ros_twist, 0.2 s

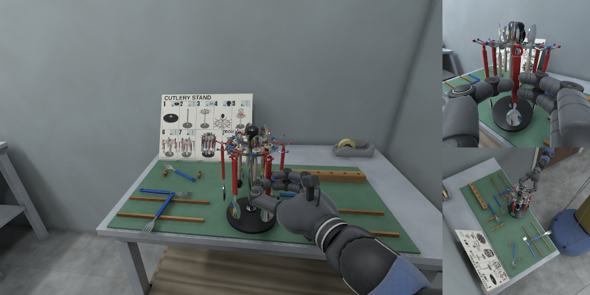R 533 -351 189, 87 48 -9, 48 -88 0, 6, tips 0 -15 159, 15 13 160, -15 13 161. Base. Camera 76 -320 504, 88 16 -44, 15 -99 -5

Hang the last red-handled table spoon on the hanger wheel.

twist: {linear: {x: 0.004, y: -0.002, z: -0.004}, angular: {x: 0.04, y: -0.02, z: 0.04}}
gripper: {position: 0.002}
thumb: {thumb_x: 0.000, thumb_y: -0.011, thumb_z: 0.010}
index: {index_x: 0.000, index_y: 0.018, index_z: 0.009}
middle: {middle_x: 0.000, middle_y: 0.000, middle_z: 0.000}
cmd_vel: {linear: {x: 0.000, y: 0.000}, angular: {z: 0.00}}
